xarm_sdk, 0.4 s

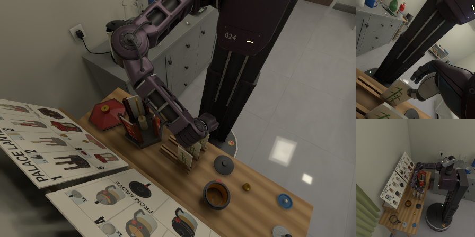R 332 -3 176, -14 3 -99, -97 19 15, 19, tips 13 23 104, 20 55 106, 6 55 106, -9 33 56, -18 33 50. Base. Camera 654 51 732, -48 -24 -84, -46 89 1
arm.set_servo_cartesian([332.2, -3.5, 175.7, 171.6, 0.0, -101.3])
arm.set_gripper_position(203)
arm.move_thumb(12.7, 22.9, 104.3)
arm.move_index(20.0, 54.5, 105.5)
arm.move_middle(5.8, 54.9, 105.6)
arm.move_ring(-8.5, 33.4, 55.7)
arm.move_little(-18.2, 33.3, 49.8)
base.move(0.0, 0.0, 0.0)

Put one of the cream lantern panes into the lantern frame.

arm.set_servo_cartesian([331.9, -3.4, 152.9, 171.6, 0.1, -101.3])
arm.set_gripper_position(102)
arm.move_thumb(12.7, 29.9, 103.1)
arm.move_index(19.8, 49.4, 104.3)
arm.move_middle(5.5, 49.8, 104.4)
arm.move_ring(-8.5, 33.4, 54.7)
arm.move_little(-17.5, 33.4, 49.0)
base.move(0.0, 0.1, 0.0)
